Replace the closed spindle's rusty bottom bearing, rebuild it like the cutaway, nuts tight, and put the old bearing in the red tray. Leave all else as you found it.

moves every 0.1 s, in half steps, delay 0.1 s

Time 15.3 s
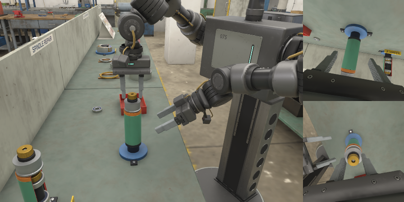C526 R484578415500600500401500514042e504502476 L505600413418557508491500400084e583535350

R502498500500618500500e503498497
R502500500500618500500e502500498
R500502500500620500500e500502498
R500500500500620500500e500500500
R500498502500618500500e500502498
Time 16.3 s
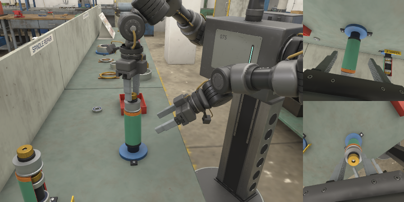C526 R485578415500600500548500587042e504502476 L505600413418557508491500400084e583535350

R500500500500620500500e500502500
R500498500500618500500e500500500
R500500500500618498500e500500500
R500500500500620498500e498500502
R500500502500618500500e498502500
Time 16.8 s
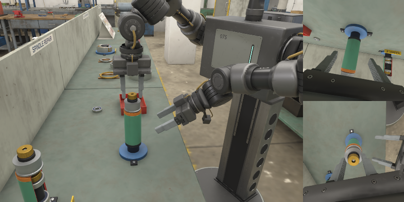C526 R485577415500600500600500504042e504501476 L505600413418557508491500400084e583535350

R500498500500620500500e498502500
R500500500500618500500
R500500500500620500500e495512497
R500500500500612500500
R500500502500572500500
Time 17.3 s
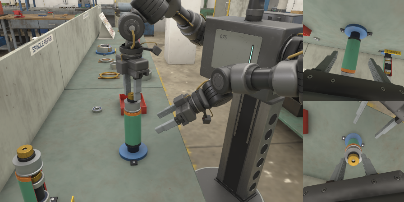C526 R485577415500600500555500417042e504503476 L506600413418557508491500400084e583535350

R502500502500530500500
hold
R500500500500500500460
R500500500500500500460
R500500500500500500460
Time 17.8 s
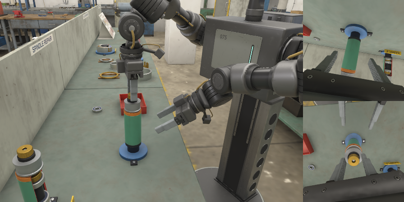C526 R485577415500600500526500403042e503505475 L506600413418557508491500400084e583535350

R500500500500500500469
R500500502500492500500
R500500500500454500500
R500500500500412500500
R500500500500386500500e512474508
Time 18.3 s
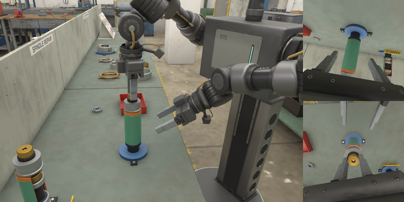C526 R485577415500600500536500407029e503504475 L505600413418557508491500400084e583535350

R500500500500382500500
R500500500500382500500
R500500500500382500500
R500500502500380500500
R500500502500380500500e509488502
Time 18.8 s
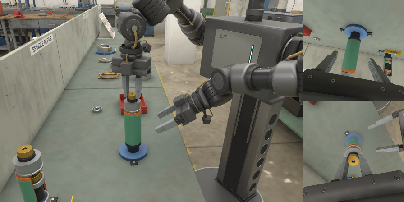C526 R485577415500600500598500479029e506498477 L506600413418557508491500400084e583535350

R500500502500382500500e502496502
R500500500500382500500e500500500
R500500500500382500500e500502498
R500500500500382500500
R500500500500380500500e500498502
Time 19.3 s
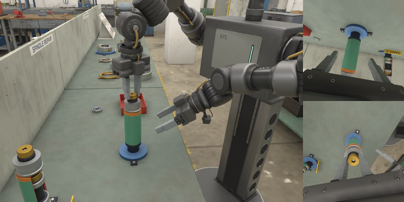C526 R485577415500600500569500573029e507497477 L505600413418557508491500400084e583535350

R500500500500382500500e498502500
R500500500500382500500e496504501
R500500500500382500500e500502500
R500500500500382500500e500500502
R500500500500382500500e500498502
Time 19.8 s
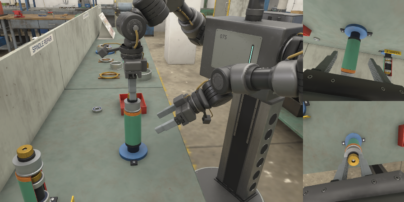C526 R485577415500600500464500593029e508497477 L505600413418557508491500400084e583535350

R500500500500380500500e499500504
R500500500500380500500e498500502
R500500500500382500500e498502502
R500500500500382500500e500498502
R500500500500380500500e498500502
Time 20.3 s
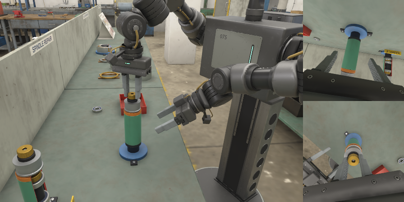C526 R485577415500600500404500528029e508496477 L505600413418557508491500400084e583535350

R500500500500380500500e498500502
R500500500500382500500e498502500
R500500500500382500500
R500500500500380500500e502496502
R500500500500382500500
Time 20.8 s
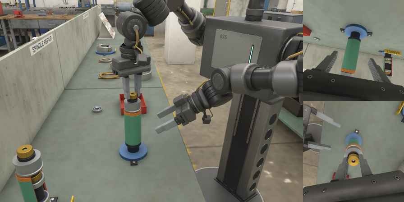C526 R485577415500600500426500432029e508496477 L505600413418557508491500400084e583535350

R500500500500382500500
R500500500500380500500
R500500500500380500500
R500500500500390500500
R500500502500426500500
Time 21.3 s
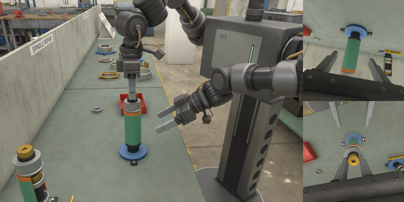C526 R485577415500600500519500402029e511492478 L506600413418557508491500400084e583535350

hold
hold
hold
R500500502500500500513
hold
hold
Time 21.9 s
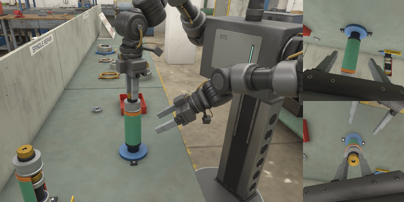C526 R485577415500600500550500413029e513491478 L505600413418557508491500400084e583535350

hold
R500500500500508500500
R500500498500546500500
R500500498500588500500
R500500500500614500500
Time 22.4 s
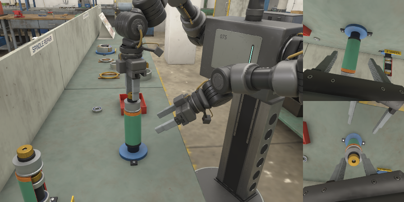C526 R485577415500600500532500405042e512492478 L506600413418557508491500400084e583535350

R500498500500618500500
R500500500500618500500e474530496
R500498500500618500500
R500502502500618500500
R500500500500618500500
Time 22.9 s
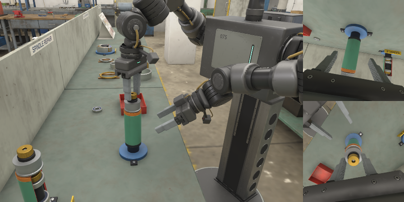C526 R485577415500600500437500423042e506498477 L506600413418557508491500400084e583535350

R500500500500618500500
R500498500500618500500e494516493
R500500502500618500500e496508499
R500500500500618500500e502500500
R500500500500620500500e502498500
